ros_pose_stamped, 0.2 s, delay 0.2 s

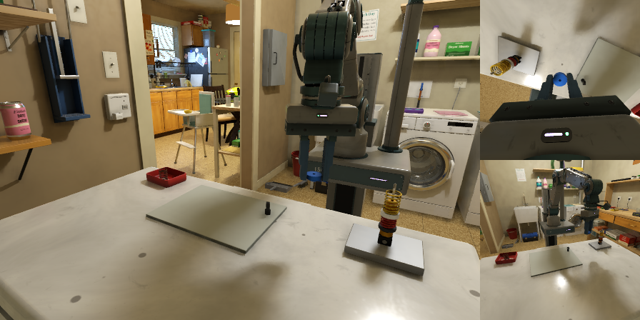R 674 38 138, 0 0 -100, 41 -91 0, 27. Camera 1136 150 307, -83 -48 -30, -50 87 0
pose: {position: {x: 0.6742, y: 0.0377, z: 0.1381}, orientation: {x: 0.978, y: 0.211, z: 0.000, w: 0.002}}
gripper: {position: 0.0269}

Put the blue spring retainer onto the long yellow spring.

pose: {position: {x: 0.6517, y: 0.1278, z: 0.1667}, orientation: {x: 0.977, y: 0.211, z: 0.000, w: 0.001}}
gripper: {position: 0.0000}
